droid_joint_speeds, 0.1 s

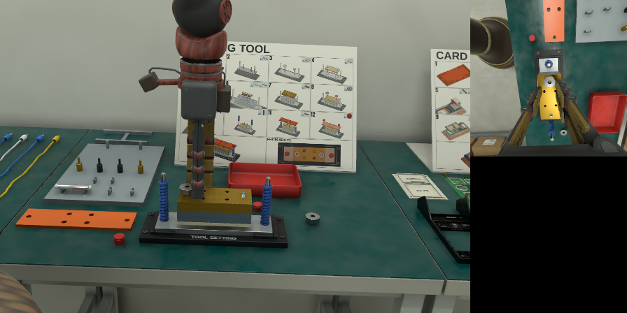R joints 12 18 37 90 1 35 64, 573 -115 901, 0 1 -100, 97 22 1, 32. Torso joints 258. Camera -103 -321 1246, 90 20 -39, 23 -97 4

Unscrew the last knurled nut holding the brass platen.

[-0.27, -0.12, 0.05, 0.14, 0.00, -0.08, 0.28, 0.76, 0.000]
